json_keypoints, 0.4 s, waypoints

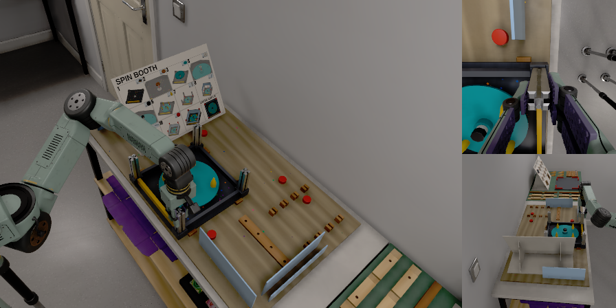R 591 -194 120, 1 0 -100, -100 1 -1, 25. Base. Camera 280 -664 1023, 49 46 -74, 76 -65 9
{"arm": {"points": [590.6, -194.1, 240.1, 614.0, -194.4, 120.2, 568.5, -194.1, 120.0]}, "base": [0.0, 0.0, 0.000]}

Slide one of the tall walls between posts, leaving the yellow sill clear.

{"arm": {"points": [590.6, -194.1, 239.5, 620.1, -194.5, 119.7, 562.3, -194.1, 119.4]}}
